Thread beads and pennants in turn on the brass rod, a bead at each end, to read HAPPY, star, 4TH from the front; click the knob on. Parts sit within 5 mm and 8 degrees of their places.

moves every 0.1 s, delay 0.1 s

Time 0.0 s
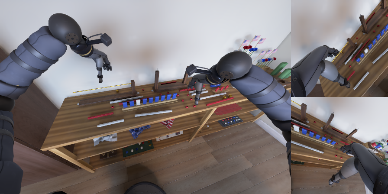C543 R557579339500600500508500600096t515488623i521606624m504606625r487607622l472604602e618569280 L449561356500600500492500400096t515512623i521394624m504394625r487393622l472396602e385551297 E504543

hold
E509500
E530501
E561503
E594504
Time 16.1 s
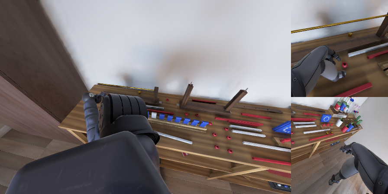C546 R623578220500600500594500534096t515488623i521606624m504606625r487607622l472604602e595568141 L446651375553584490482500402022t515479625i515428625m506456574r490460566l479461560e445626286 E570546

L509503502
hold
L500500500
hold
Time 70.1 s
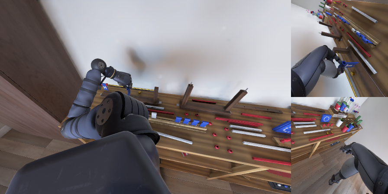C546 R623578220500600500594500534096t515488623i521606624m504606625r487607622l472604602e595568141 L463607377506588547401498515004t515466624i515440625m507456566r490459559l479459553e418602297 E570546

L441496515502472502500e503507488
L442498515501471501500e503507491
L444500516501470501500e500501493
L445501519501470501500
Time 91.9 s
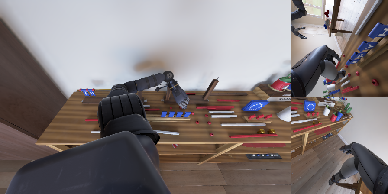C546 R623578220500600500594500534096t515488623i521606624m504606625r487607622l472604602e594568141 L564627353564577503494500600020t515477624i515429625m506456574r490460566l478461560e461595351 E570546

B500500486
R500500502 L498500502
hold
hold
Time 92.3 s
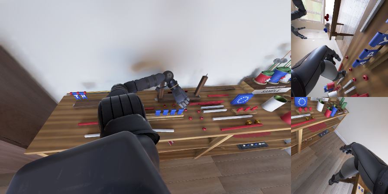C546 R623578220500600500594500534096t515488623i521606624m504606625r487607622l472604602e594568141 L563627354564577504494500600020t515477624i515429625m506456574r490460566l478461560e461595351 E570546

hold
hold
L500506500
L499513500
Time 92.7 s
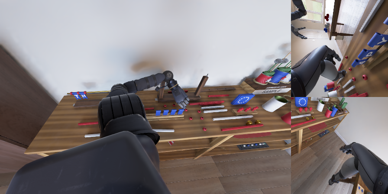C546 R623578220500600500594500534096t515488623i521606624m504606625r487607622l472604602e594568141 L563627354564577503494500600020t515477624i515429625m506456574r490460566l478461560e461595351 E570546

L499518500
L499521501
L499520501
L499518500
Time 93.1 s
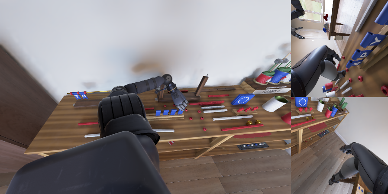C546 R623578220500600500594500534096t515488623i521606624m504606625r487607622l472604602e595568140 L563636354564577503494500600020t515477624i515429625m506456574r490460566l478461560e462599348 E570546

L499514500
L499509500
L500504500
hold
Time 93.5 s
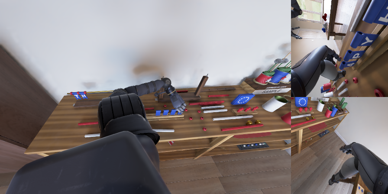C546 R623578220500600500594500534096t515488623i521606624m504606625r487607622l472604602e594568141 L563641354564577503494500600020t515477624i515429625m506456574r490460566l478461560e462601347 E570546

L500500500
hold
Lt500496500i500503500
Lt500495500
Lt500495500i500504500
Lt500495500i500504500
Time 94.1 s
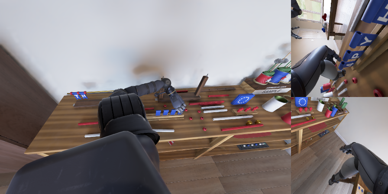C546 R623578220500600500594500534096t515488623i521606624m504606625r487607622l472604602e594568141 L563642354564577503494500600015t515474624i516431625m506456574r490460566l478461560e462601347 E570546

Lt499496500
Lt499496500i499504500
Lt500496500i500504500
Lt500496500i500504500
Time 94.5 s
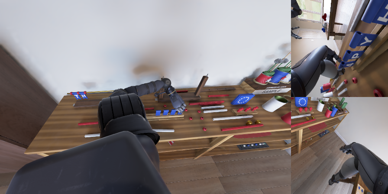C546 R623578220500600500594500534096t515488623i521606624m504606625r487607622l472604602e594568141 L563642354564577503494500600008t515469624i515435625m506456574r490460566l478461560e462601347 E570546

Lt500495500i500504500
Lt500495500i500504500
Lt500498499i500503499
Lt501495498i501505498m500500497r500500497l500500498
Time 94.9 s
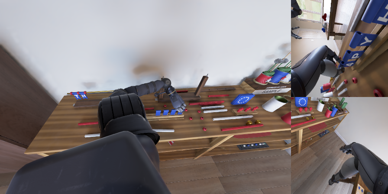C546 R623578220500600500594500534096t515488623i521606624m504606625r487607622l472604602e594568141 L563642354564577503494500600004t515466625i515437626m506456574r490460566l478461560e462601347 E570546

Ll501500497
Lt501492498i501507499m500500497r500500497
Lm500500497r500500497l501499497
Lm500500497r500500497
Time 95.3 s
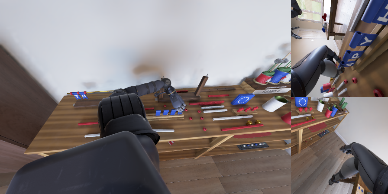C546 R623578220500600500594500534096t515488623i521606624m504606625r487607622l472604602e594568141 L563642354564577503494500600003t515465624i516438625m506456571r490460563l479461557e462601347 E570546

Li501507498m500500497l500500498
L500500500m500500497r500499498l500500498
L500497500i501507498m500500497
L500494500r499499498
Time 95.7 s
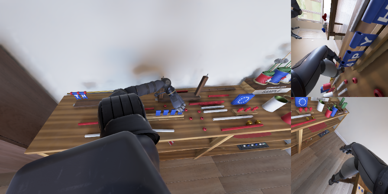C546 R623578220500600500594500534096t515488623i521606624m504606625r487607622l472604602e594568141 L563641354564577503494500600003t515465624i516439626m506456567r491459560l479460554e462601347 E570546

L500491500
L500487500r499499499l500499499
L500481500
L501475500
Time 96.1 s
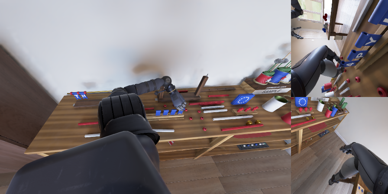C546 R623578220500600500594500534096t515488623i521606624m504606625r487607622l472604602e594568141 L563635354564577503494500600003t515465624i516439626m506456566r490458558l478459553e461599349 E570546

L501471500
L500469500e497485508
L500471500
L500474500
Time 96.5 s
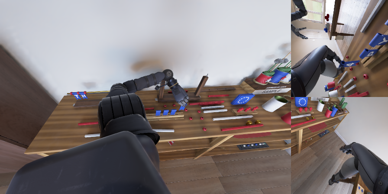C546 R623578220500600500594500534096t515488623i521606624m504606625r487607622l472604602e594568141 L563622354564577504494500600003t515465624i516439626m506456566r490458558l478459553e461593352 E570546

L500477500
L500481500
L500489500
hold
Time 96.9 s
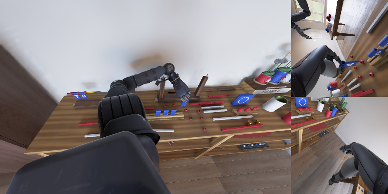C546 R623578220500600500594500534096t515488623i521606624m504606625r487607622l472604602e594568141 L563615354564577504494500600003t515465624i516439626m506456566r490458558l478459553e461590354 E570546

hold
L500500500
B500500501
B500500510
B500500527
R499500502 L498500501501499500500 B500500545
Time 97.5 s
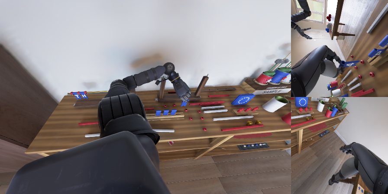C546 R623579220500600500594500534096t515488623i521606624m504606625r487607622l472604602e595568142 L563614354564577504494500600003t515465624i516439626m506456566r490458558l478459553e459590354 E570546

B500500556
B500500560
B500500557
B500500547
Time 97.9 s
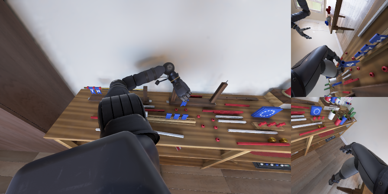C546 R623578220500600500594500534096t515488623i521606624m504606625r487607622l472604602e595568140 L563614354564577505494499600003t515465624i516439626m506456566r490458558l478459553e461590353 E570546

R501500498 B500500531
R501500498 B500500512
R501500498 L502500499
hold
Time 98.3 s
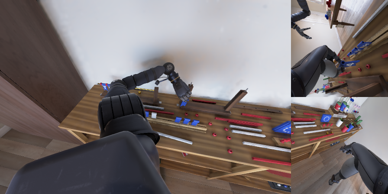C546 R624578220500600500594500534096t515488623i521606624m504606625r487607622l472604602e595568140 L563614354564577505494499600003t515465624i516439626m506456566r490458558l478459553e461590353 E570546

R500500499
hold
L499500500
hold
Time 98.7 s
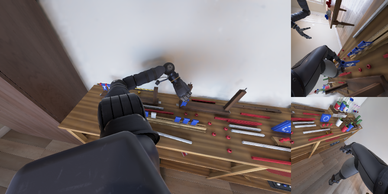C546 R623578220500600500594500534096t515488623i521606624m504606625r487607622l472604602e594568141 L563614354564577505494499600003t515465624i516439626m506456566r490458558l478459553e461590354 E570546

hold
hold
L494499502500498500500
L486498505500496501500
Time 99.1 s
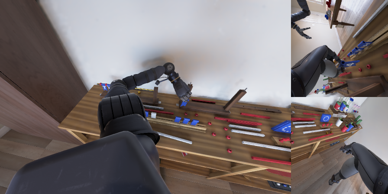C546 R623578220500600500594500534096t515488623i521606624m504606625r487607622l472604602e594568141 L562614354564577505493499600003t515465624i516439626m506456566r490458558l478459553e459590353 E570546

L479499507500493501500
L474499509500490501500
L467500511500486502500
L460501513501482502500
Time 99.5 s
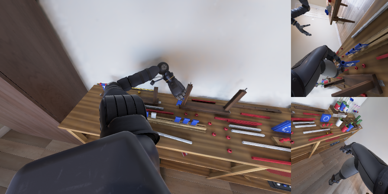C546 R623578220500600500594500534096t515488623i521606624m504606625r487607622l472604602e594568141 L554614357562577511483499599003t515465624i516439626m506456566r490458558l478459553e453592349 E570546

L453503515501478503500
L448503517501475503500
L445504518502472503500
L444504517502471503500
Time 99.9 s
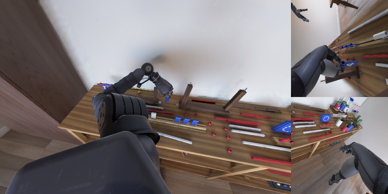C546 R623578220500600500594500534096t515488623i521606624m504606625r487607622l472604602e595568141 L534615365553579531452497588003t515465624i516439626m506456566r490458558l478459553e437600334 E570546

L444504516502470503500
L443504516502470503500
L442502516502471502500
L442501515502472502500
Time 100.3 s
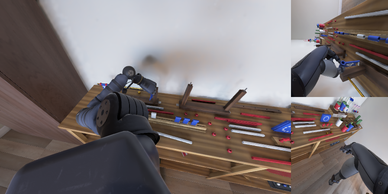C546 R623578220500600500594500534096t515488623i521606624m504606625r487607622l472604602e595568141 L504617375527580554416492553003t515465624i516439626m506456566r490458558l478459553e424605308 E570546

L441502514502473502500
L441501514503473502500
L441501513503473502500
L441501512502474501500
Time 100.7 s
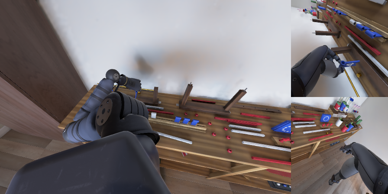C546 R623578220500600500594500534096t515488623i521606624m504606625r487607622l472604602e595568141 L476617381500578563402489514003t515465624i516439626m506456566r490458558l478459553e420606292 E570546

L440501511502474501500
L439501512502474501500
L439501513502474501500
L440501514502473501500
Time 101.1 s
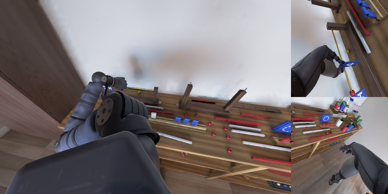C546 R623578220500600500594500534096t515488623i521606624m504606625r487607622l472604602e595568141 L452617386477576561403488479003t515465624i516439626m506456566r490458558l478459553e420606285 E570546

L441500515502473500500
L442499517503473500500
L444498520503472500500e505505515
L446498524503471499500e506506523
